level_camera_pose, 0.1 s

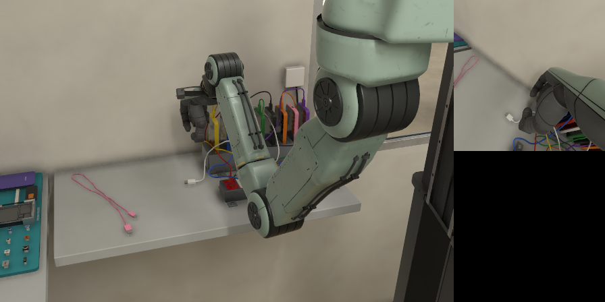R -97 614 1238, -10 100 1, -38 -5 92, 18, tips 22 30 129, 23 82 130, 8 53 90, -14 49 80. Camera 1612, 0 47 88, 100 1 0
R476653559490600501462495592018t500500500i500500500m500500500r500500500

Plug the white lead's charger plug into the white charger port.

R474660559489599497467499595018
